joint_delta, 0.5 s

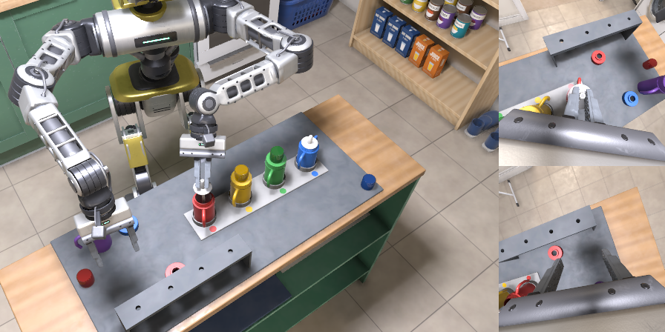R joints 111 22 -124 49 -63 65 12, 664 -224 200, 33 6 -94, 16 -99 -1, 73. L joints 99 25 -96 103 -113 68 64, 520 12 178, 54 -20 -82, -35 -94 0, 12. Torso joints 390. Base. Camera 1234 -151 1185, -57 23 -79, 33 94 4

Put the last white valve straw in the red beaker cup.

R498549506480500515439500 L468501469503453466519488 T502 B500500500
